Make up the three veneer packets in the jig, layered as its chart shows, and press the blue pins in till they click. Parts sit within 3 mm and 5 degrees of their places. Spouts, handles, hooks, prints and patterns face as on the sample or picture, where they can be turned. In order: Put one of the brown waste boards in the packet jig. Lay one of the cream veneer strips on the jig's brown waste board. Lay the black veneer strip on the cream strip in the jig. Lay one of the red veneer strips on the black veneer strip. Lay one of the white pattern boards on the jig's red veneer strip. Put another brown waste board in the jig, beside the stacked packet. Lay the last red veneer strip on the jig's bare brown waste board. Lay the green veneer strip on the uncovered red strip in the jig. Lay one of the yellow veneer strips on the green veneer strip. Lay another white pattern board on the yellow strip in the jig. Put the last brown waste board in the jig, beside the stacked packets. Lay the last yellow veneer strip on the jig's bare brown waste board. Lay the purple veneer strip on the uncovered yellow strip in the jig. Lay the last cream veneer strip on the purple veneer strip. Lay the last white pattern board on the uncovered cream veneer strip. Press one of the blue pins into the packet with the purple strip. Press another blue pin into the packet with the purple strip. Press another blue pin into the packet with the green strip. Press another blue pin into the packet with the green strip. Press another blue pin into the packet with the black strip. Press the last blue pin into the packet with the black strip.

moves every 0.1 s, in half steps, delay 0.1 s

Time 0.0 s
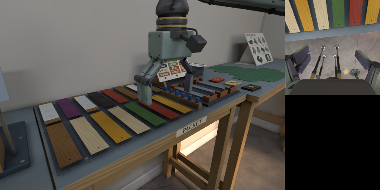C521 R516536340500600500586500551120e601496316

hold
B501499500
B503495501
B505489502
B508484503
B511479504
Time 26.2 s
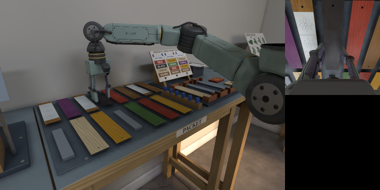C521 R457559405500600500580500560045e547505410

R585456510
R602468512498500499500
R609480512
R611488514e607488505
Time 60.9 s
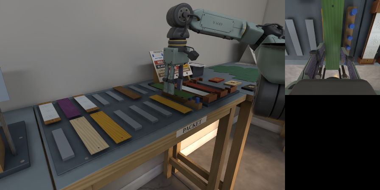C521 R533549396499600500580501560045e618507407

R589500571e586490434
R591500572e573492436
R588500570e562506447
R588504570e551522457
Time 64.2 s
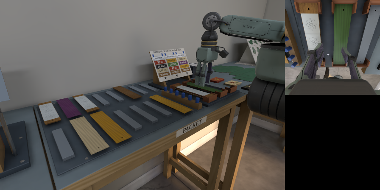C521 R569551424500600500580500560054e647509382

R420490434
R420494434
R417498434
R419500435
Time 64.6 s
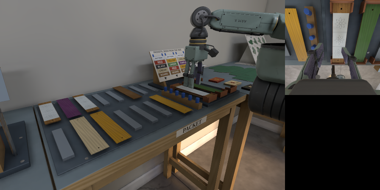C521 R552549411500600500580499560054e640502388

R419502435e439484546
R420504437e433498553
R426516442e432500548
R441528452e442512543
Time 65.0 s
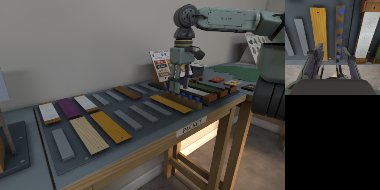C521 R535549397501600500580499560054e627498397

R463532469e460534539
R483528489e481536526
R495518496
R500506500
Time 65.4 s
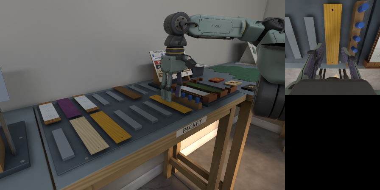C521 R528555392500600500580500560054e617502405

hold
hold
hold
hold
R501518498
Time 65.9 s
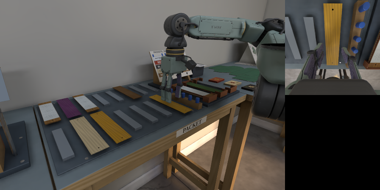C521 R529556392500600500580500560054e618503405

R500534497
R500532497
R500518500500500500486
hold
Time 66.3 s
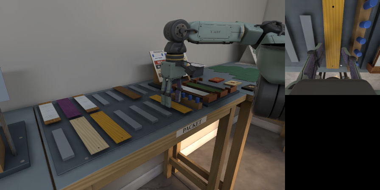C521 R529561392500600500580500560054e618505406

hold
R499500502
hold
hold
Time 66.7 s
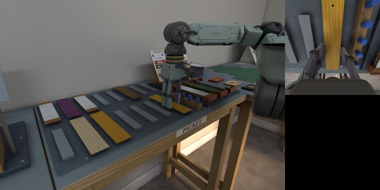C521 R528561392500600500580500560046e618506406

hold
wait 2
R500486500
R503470503
R512448510
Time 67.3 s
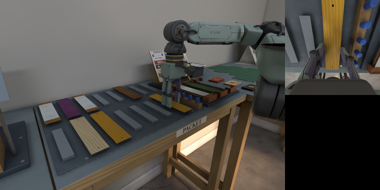C521 R529559392500600500580500560045e618505406

R526436522
R552448540500500500500
R572472557e569518464
R583490566e574524457
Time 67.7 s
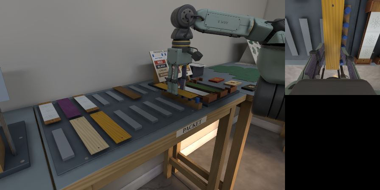C521 R536549398499600500580501560045e623504402

R585498567e570500444
R585502567e563498443
R585502570e555512452
R583504569e545522462
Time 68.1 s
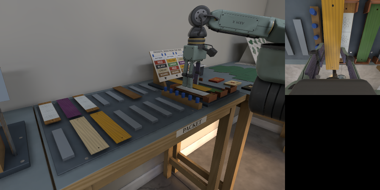C521 R554548412499600500580501560045e638506391

R582506567e540500455
R577510561e533492457
R568516553e524504471
R546522538
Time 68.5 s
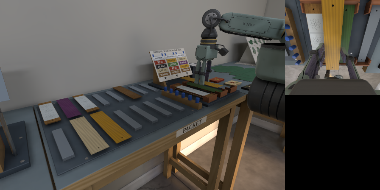C521 R571550426499600499580501560045e647508383

R526520522
R511512509
hold
hold
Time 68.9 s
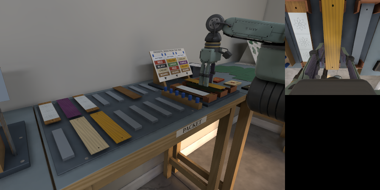C521 R576553430500600500580500560045e649511381

hold
R498514499
R500526500
R500524500
R500514500500500500510
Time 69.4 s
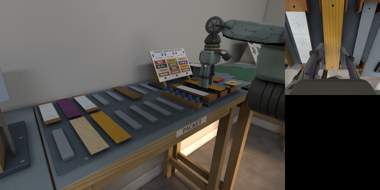C521 R576556430500600500580500561045e650512381

R500506500500500500508
hold
hold
hold
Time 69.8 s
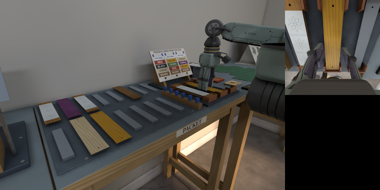C521 R576558430500600500580500560054e650513381

hold
R494486498
R483470496
R453464487
R423468480
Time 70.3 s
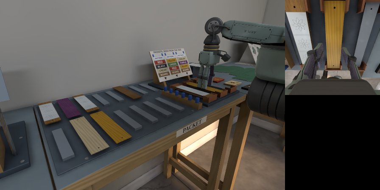C521 R574555429500600500580500560054e649512382

R398476473
R389484471e433462553
R386490471
R385494470
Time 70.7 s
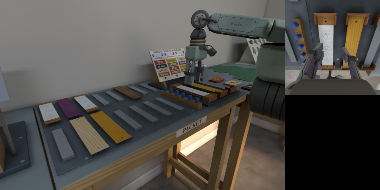C521 R555549424500600500580500560054e638505391

R386498471
R388500470
R385500470
R385498470e397504550
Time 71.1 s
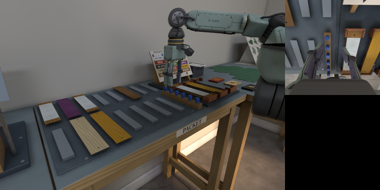C521 R531549418501600500580500560054e619499403

R385500470e392510546
R388502470
R385500470
R385500470
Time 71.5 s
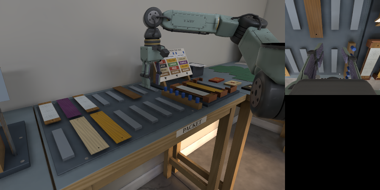C521 R507549412501600499580500560054e596499411

R385500470
R386500471
R384502471
R386504471
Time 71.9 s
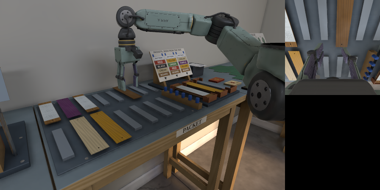C521 R483548405501600499580500560054e572498413

R385506470
R386510471
R392518473
R403524477
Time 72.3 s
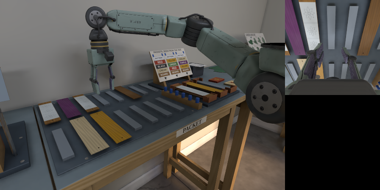C521 R459550399501600499580500560054e548499408

R430528484
R461528494
R486518501
hold
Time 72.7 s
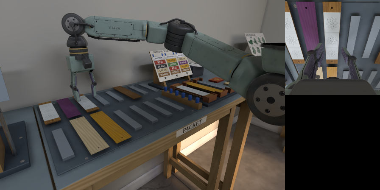C521 R444555395501600500580500560054e533504403

hold
hold
hold
R501516498
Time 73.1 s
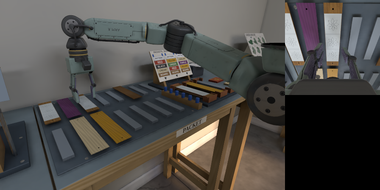C521 R443556395500600500580500560054e533504403

R501532498
R501532498
R500518500500500500486
R499506502
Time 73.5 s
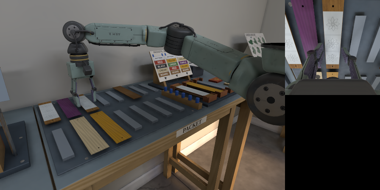C521 R443561395500600500580500560054e533506404

hold
hold
hold
hold
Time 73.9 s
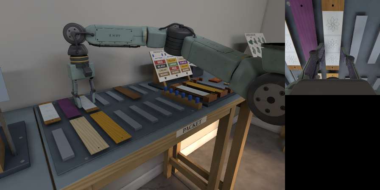C521 R443561395500600500580500560046e533507404

hold
R502486501
R509470502
R533456507
R562454513
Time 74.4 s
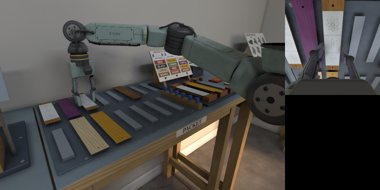C521 R444558395500600500580500560045e534505404

R587462520e585466526
R600472523
R604482521
R609490522
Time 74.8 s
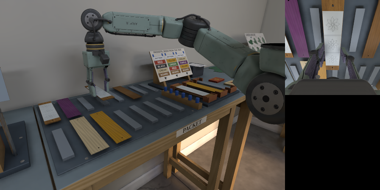C521 R463550399499600500580501561045e556498410

R611494522
R610496524
R609498522
R610500524
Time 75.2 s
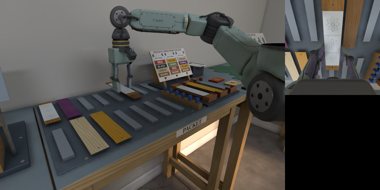C521 R486549404499600500580501560045e579497413

R609500522
R610502524e608506485
R609502525
R610500526
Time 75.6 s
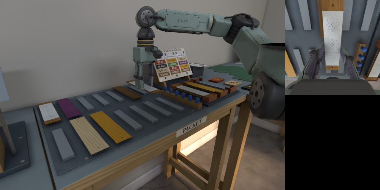C521 R506549408499600500580500561045e596499411

R608500527
R606500528
R605500530
R605500533e588520453
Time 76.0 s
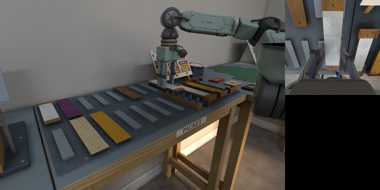C521 R531549414499600500580501561045e623504403

R605502533
R604500534
R606502538e570522446
R600504539e561492436
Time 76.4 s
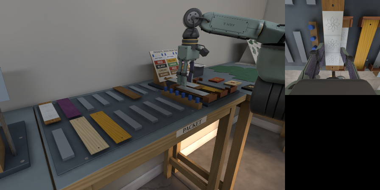C521 R551549420499600500580501561045e636508395

R594510536e552494440
R585512532e542508452
R562516525
R537518515
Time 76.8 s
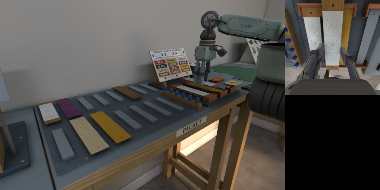C521 R571551428499600500580501561045e647509383

hold
R504506501
R500500500
hold
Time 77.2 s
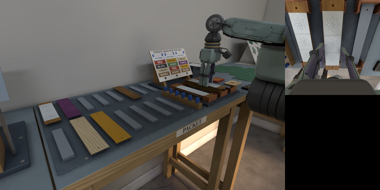C521 R576553430500600500580500561045e649511381

R500502500
R500512500
R500522500
R500520500
R500514500502500501510
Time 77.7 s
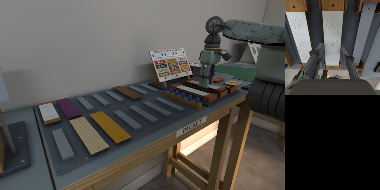C521 R576555430500600500580500561045e650513381

R500508500502500501508
R500502500500500500500
hold
hold
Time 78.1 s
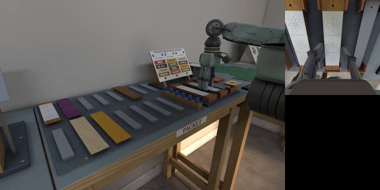C521 R576557430500600500580500561054e650514381

hold
R496486499
R486472499
R457466498
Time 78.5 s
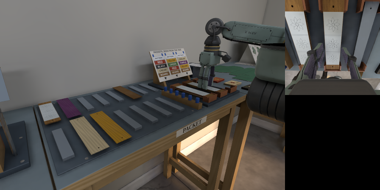C521 R575554430500600500580500561054e649512381

R427468497
R403474495
R393482495
R390490495e424468557
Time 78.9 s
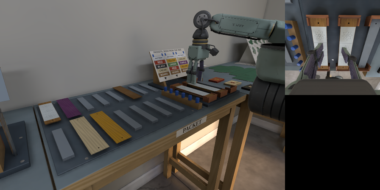C521 R559549429500600500580500561054e641507389

R389494494
R387498492
R387500492
R386500494
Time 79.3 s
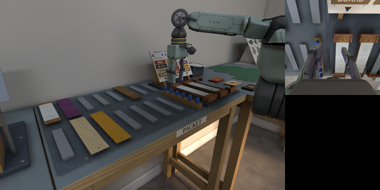C521 R535548428500600500580500560054e624502401

R389500494
R389502494
R387504495
R387508495
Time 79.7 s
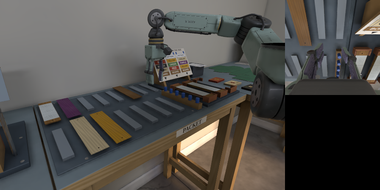C521 R509549426500600500580500561054e597499412

R390510495
R396518494
R410526496e415506505
R440528497
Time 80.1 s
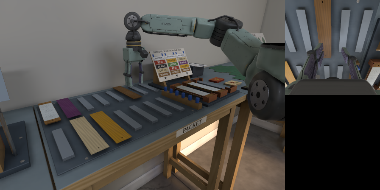C521 R489551425500600500580500561054e580500414

R466526500
R487518503
hold
hold
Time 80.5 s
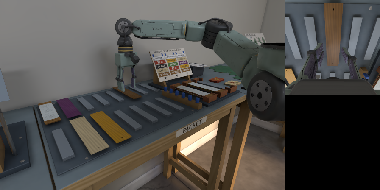C521 R482556425500600500580500561054e572502415

hold
hold
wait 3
R503520500
R504536498
